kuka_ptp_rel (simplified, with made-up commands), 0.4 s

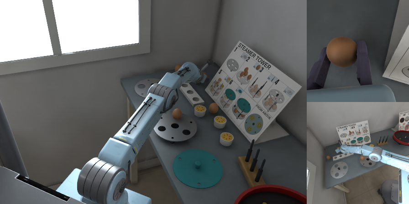R joints 2 79 2 28 -57 29 -130, 936 -80 42, 78 -33 -54, -39 -92 -1, 42. Torso joints 515. Base. Camera -368 -338 862, 73 31 -60, 41 -91 2

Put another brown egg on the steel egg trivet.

PTP_REL {A1 -3.81, A2 -12.38, A3 -8.83, A4 17.82, A5 -2.80, A6 -1.07, A7 14.35}
GRIP(35.9)
